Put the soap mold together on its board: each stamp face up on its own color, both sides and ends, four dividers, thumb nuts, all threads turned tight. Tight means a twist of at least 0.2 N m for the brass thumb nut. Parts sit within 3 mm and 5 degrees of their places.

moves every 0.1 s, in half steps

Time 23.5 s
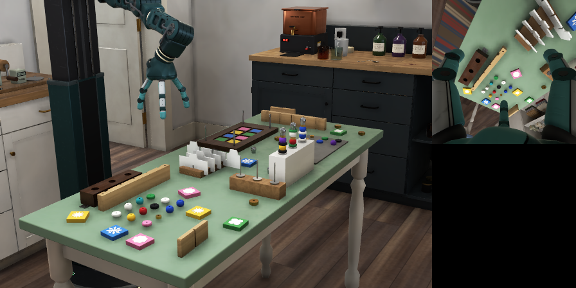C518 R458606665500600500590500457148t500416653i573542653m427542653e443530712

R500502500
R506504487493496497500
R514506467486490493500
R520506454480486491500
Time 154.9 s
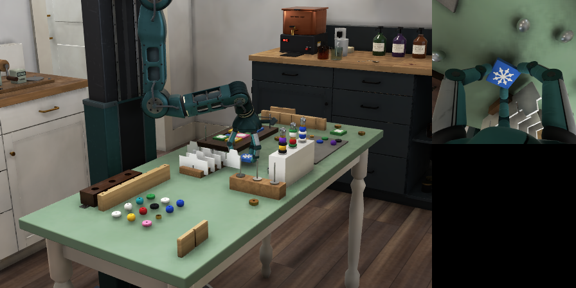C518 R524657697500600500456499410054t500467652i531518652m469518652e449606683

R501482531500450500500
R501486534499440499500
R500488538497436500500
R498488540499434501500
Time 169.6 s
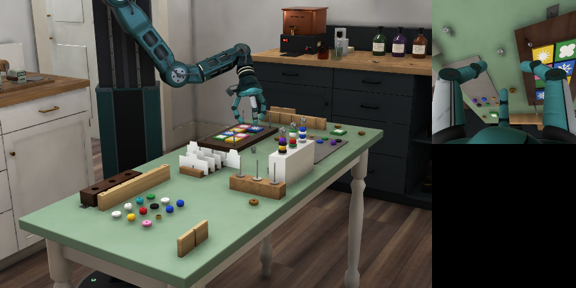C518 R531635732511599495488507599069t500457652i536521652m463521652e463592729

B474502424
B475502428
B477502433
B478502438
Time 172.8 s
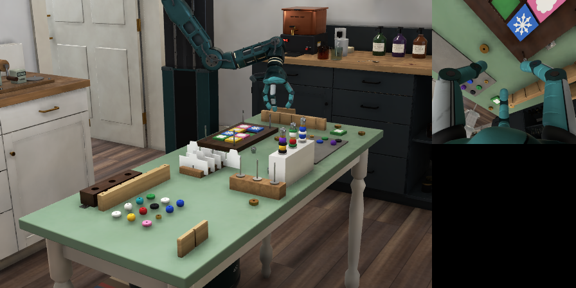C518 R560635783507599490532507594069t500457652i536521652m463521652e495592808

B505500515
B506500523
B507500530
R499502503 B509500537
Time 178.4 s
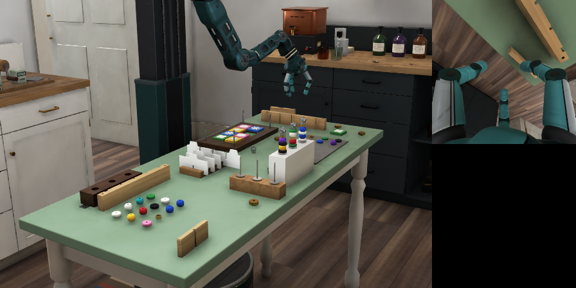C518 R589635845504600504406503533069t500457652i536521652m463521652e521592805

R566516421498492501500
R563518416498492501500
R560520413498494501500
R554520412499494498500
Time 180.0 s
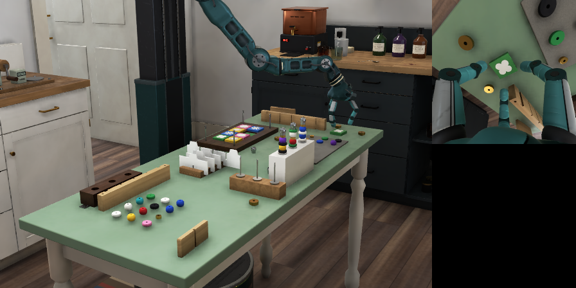C518 R622652782500600500401500517069t500457652i536521652m463521652e539588779

hold
hold
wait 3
R499498498
hold
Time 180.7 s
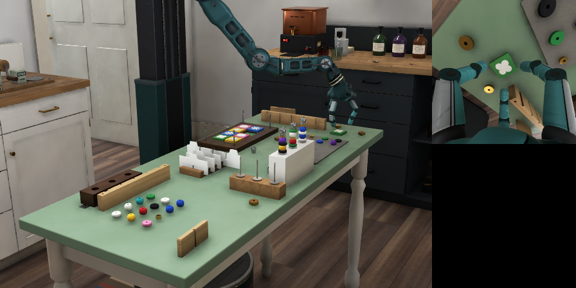C518 R622652782500600500402500517069t500457652i536521652m463521652e539588779

hold
hold
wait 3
R500512500500498500500
R500522500
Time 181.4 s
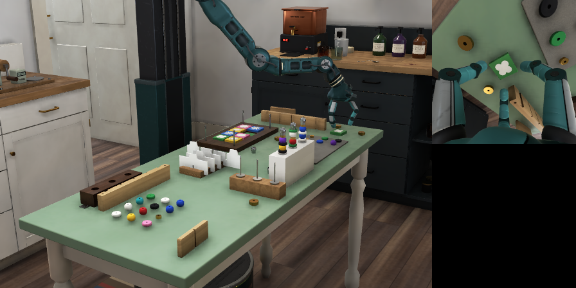C518 R622653782500600500401500517069t500457652i536521652m463521652e539588779

R500528500500498500500
R500530500
R500528500500498500500
R500524500t500503500i498499500m502499500
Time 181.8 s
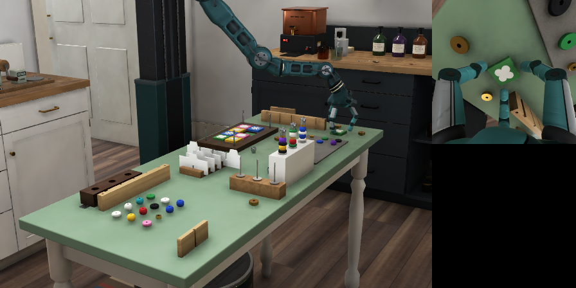C518 R622659783500600500401500515069t500457652i536521652m463521652e541587779

R499518498500500500500t500508500i493496500m507496500
R499512498t500512500i490494500m510494500
Rt500503499i496498499m504497499
Rt500505498i493496498m508495498
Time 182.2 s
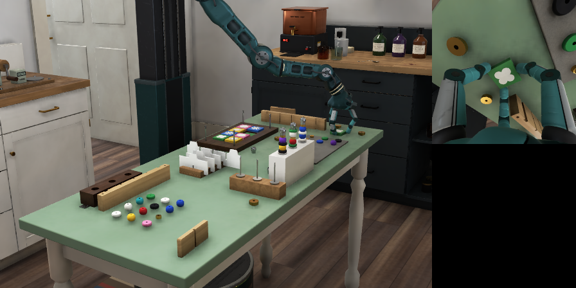C518 R622661783500600500401500515055t500464653i529517652m468519653e542586779

R497504500t500508497i492495497m512493496
Rm510494497
Rt500509498i492495498m511494497
hold
R500500500
R500488500
R500472500
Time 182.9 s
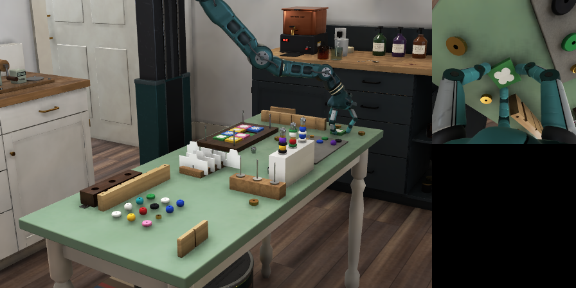C518 R622660783500600500401500515053t500464652i528516651m469518652e541586779

R499454498
R499440498
R497440500
R497448500
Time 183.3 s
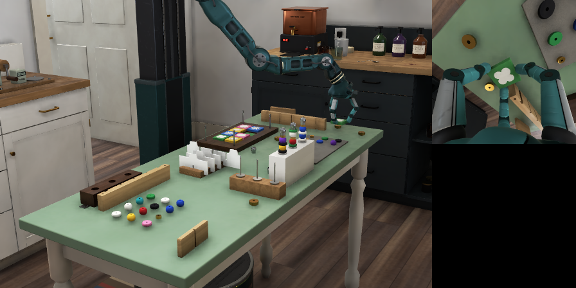C518 R622649783500600500401500515053t500464652i528516651m469518652e539588779

R499464498
R499478498
R500490500
hold
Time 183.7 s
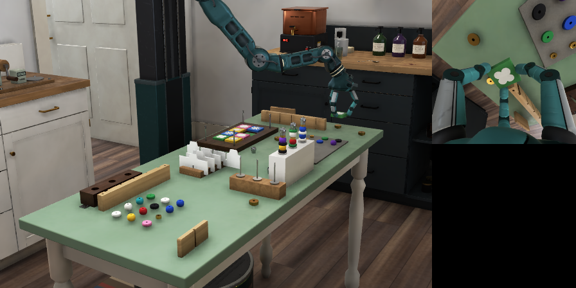C518 R622643783500600500401500515053t500464652i528516651m469518652e539588779

R499500498
hold
B500500499
B498500492
B496500477
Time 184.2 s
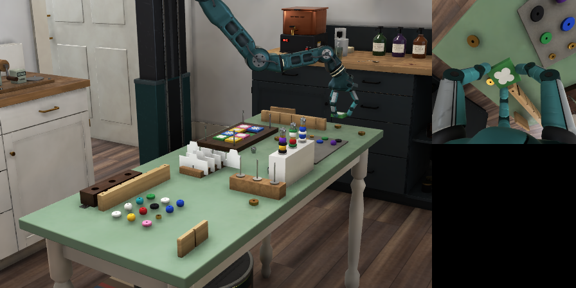C518 R622643782500600500401500516053t500464652i528516651m469518652e539588779

Rm511492497 B493500461
R497500497m510492497 B491500447
R499502496m510492497 B489501438
Rm510492497 B488501431
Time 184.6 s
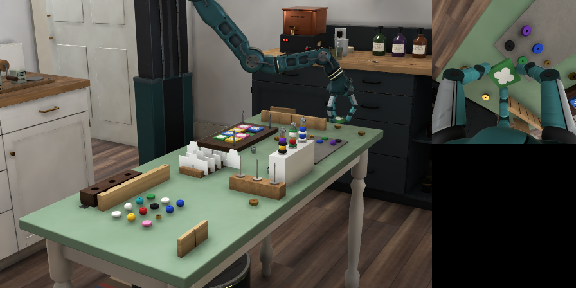C518 R616642759500600500406500533053t500464652i528516651m469518652e534588771

Rm510492497 B487501430
Rm510492497 B488501432
Rm510492497 B489501438
Rm510492497 B490501447
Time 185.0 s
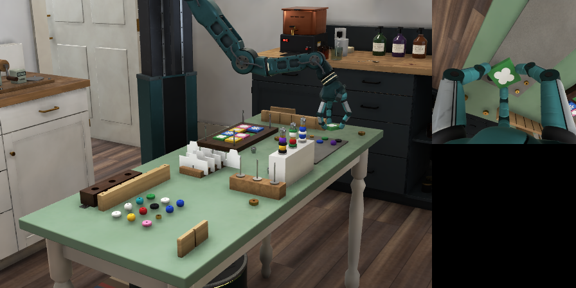C518 R604642734500600499414500551053t500464652i528516651m469518652e525588760

Rm510492497 B493500461
Rm510492497 B496500476
R501502498m510492497 B497500492
Rm510492497 B492500510
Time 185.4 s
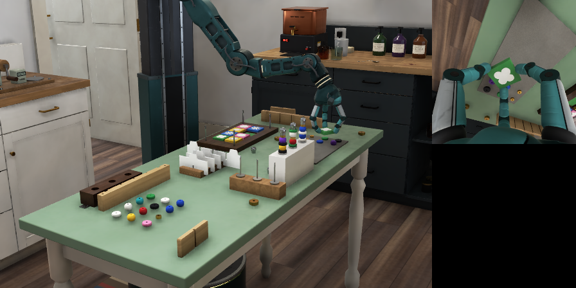C518 R598643725500600501417500556053t500464652i528516651m469518652e520588756

R504502506m510492497 B482500528
R502500510m510492497 B471499545
Rm510492497 B462498557
R499498518i493495498m510492497 B456498564
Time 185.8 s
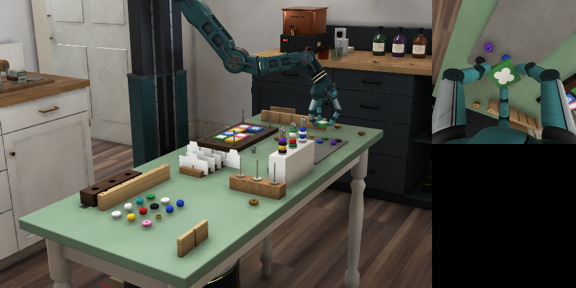C518 R598643756500600501410499544053t500464652i528516651m469518652e519588774

R503500518i493495497m510491496 B454498564
Ri493495497m510491496 B457498562
Ri493495497m510491496 B463498554
Ri493495498m510491497 B472499540
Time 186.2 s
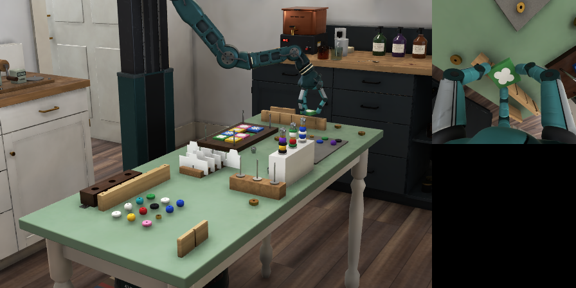C518 R594644800499600499404500527053t500464652i528516651m469518652e509589801

Ri493495498m510491497 B484500523
R481494468i493495498m510491497
Ri493495498m510491497
R494498480i493495498m510491497
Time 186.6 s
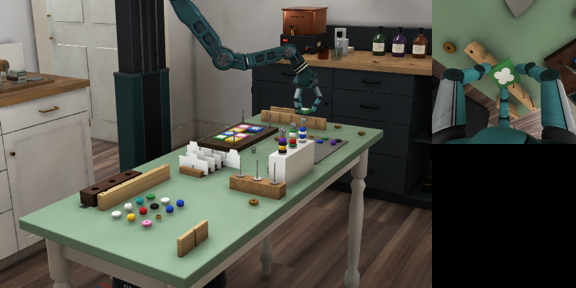C518 R590643801500600500403500525053t500464652i528516651m469518652e504591805

Ri493495497m510491496
Ri493495497m510491496
Ri493495497m510491496
Ri493495498m510491497
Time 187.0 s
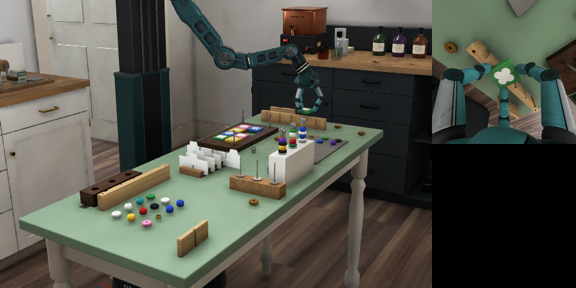C518 R592643803500600500403500525053t500464652i528516651m469518652e505590805

Ri493495498m509491497
Ri493495498m509491497
Ri493495498m510491497
R494500500500502500500i493495498m510491497
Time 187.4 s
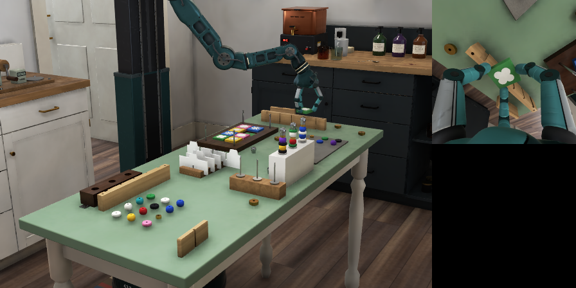C518 R591643802500600500403500525053t500464652i528516651m469518652e505590805

R484498496500510500500i493495498m510491497
R466494483501522499500i493495497m510491496
R449490469503532497500i493495497m510491496
R435488461503542497500i494495497m510491496
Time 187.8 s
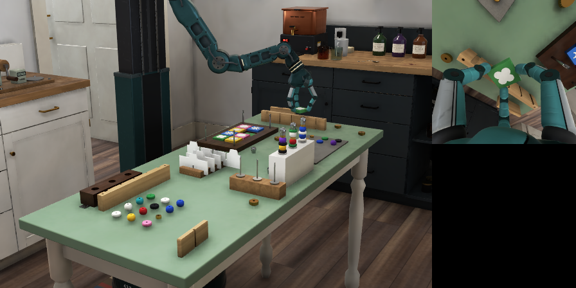C518 R585641799501600501408501539053t500464652i528516651m469518652e499594804

R426486458503550497500i494495498m509491497
R422484460500554497500i494495498m509491496
R419484457500556497500i494495498m509491496
R419488454501558496500i494495498m509491496
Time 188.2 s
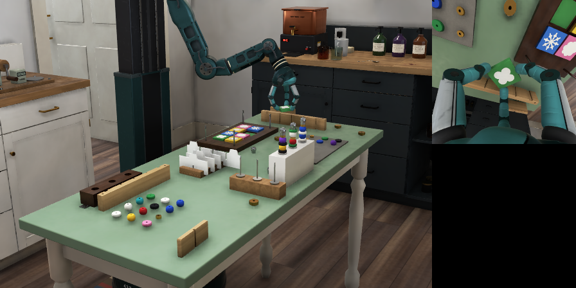C518 R566637789506600501434503575053t500464652i528516651m469518652e487600804

R419498454500558497500i494495498m509491497
R417510453500556497500i494495498m509491497
R417526456500556497500i494495498m509490497
R422540457500554497500i494495498m509490497
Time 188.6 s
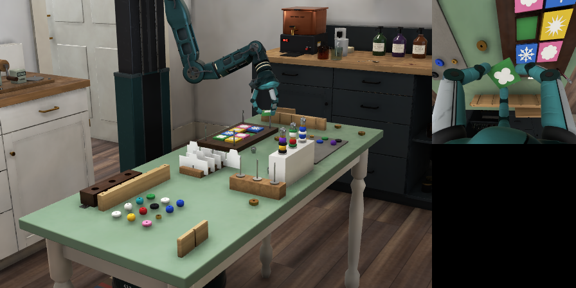C518 R549640780509600498472505596053t500464652i528516651m469518652e475604804

R427548460499552499500i494495498m509490497
R435548464499546499500i494495498m510490497
R446546469499536499500i494495498m510490497
R463538478499524499500t500509498i494495498m509490497
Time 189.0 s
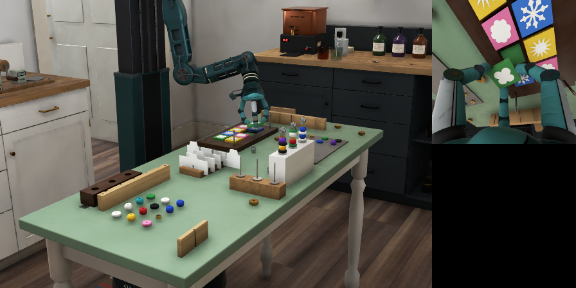C518 R537649774510599494501506600053t500464652i528516651m469518652e465605804

R479528488500514500500i494495498m509490496
R490520493i494495498m509490496
R496510496499502501500i494495498m510490496
R497504497i494495498m509490497
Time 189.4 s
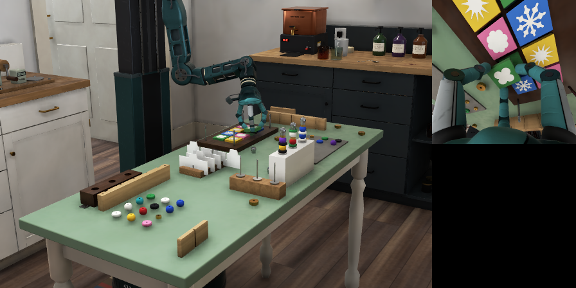C518 R534653772509599493508507599053t500464652i528516651m469518652e463605805

Ri494495498m509490497
Ri494495498m509490497
Ri494495498m509490496
Ri494495498m509490496
R499502496i494495498m509490496
Ri494495499m509490497
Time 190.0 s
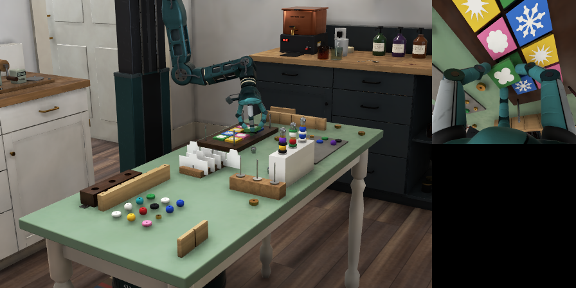C518 R534653772509599493508507599053t500464652i528516651m469518652e463605805

Ri495495499m509490497
Ri494495498m509490497
Ri494494498m509490497
Ri494494498m509490497
Ri494495498m509490497
Ri494495498m509490497
Ri495495498m509490497
Ri495495498m509490497
Ri495495498m509490497
Ri495495498m509490497
Ri495495498m509490497
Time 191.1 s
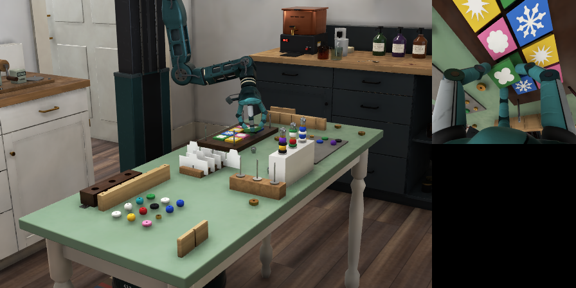C518 R534653772509599493508507599053t500464652i528516652m469518652e463605805

R499508496503500500500i495495498m509490497
R499516496i495495498m509490497
R500518497i495495498m509490497
R499516499i495495498m509490497
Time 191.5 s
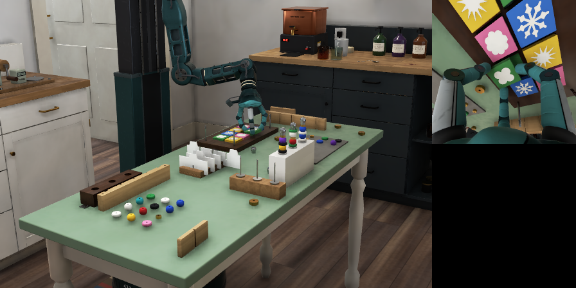C518 R534656772509599494508505600053t500464652i528516652m469518652e464605804

R497512497i495495498m509490497
R499508496i495495498m509489497
R499506496i495495498m509489497
Ri495495498m509489497
Ri495495498m509489497
